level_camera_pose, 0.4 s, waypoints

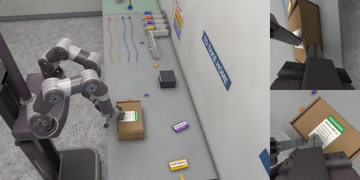R -81 1232 889, 29 81 51, 88 -2 -48, 5. L -139 1268 921, 71 64 -30, -59 77 24, 11. Base. Camera 2186, 0 75 66, 100 0 0
R480808472529581551588498452005 L465817480571564470441577524011 B500500500

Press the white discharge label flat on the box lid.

R479808472527582551588500453007 L464816480571564470441577524011
